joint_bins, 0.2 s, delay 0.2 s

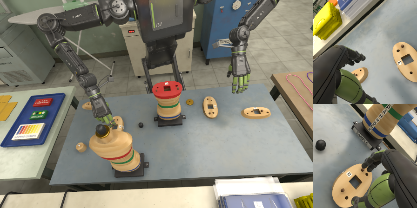R joints 41 94 -82 114 37 -17 53, 367 -416 74, 4 7 -100, 99 10 5, 64, tips 15 7 124, 24 86 125, 7 86 126, -10 41 65, -21 39 60. L joints 100 64 -125 128 38 -49 72, 421 219 145, 0 1 -100, -97 26 0, 96, tips 15 10 124, 21 -101 126, 3 -104 125, -13 -105 122, -28 -103 103. Torso joints 444. Base. Camera 881 -232 738, -62 8 -78, 27 96 -11

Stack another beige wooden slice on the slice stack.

131 120 129 139 111 80 181 169 128 128 128 128 128 128 128 128 128 128 128 128 128 128 128 128 128 128 128 128 128 128 255 128 128 128 128 128 128 128 128 128 128 128 128 128 128 128 128 128 128 128
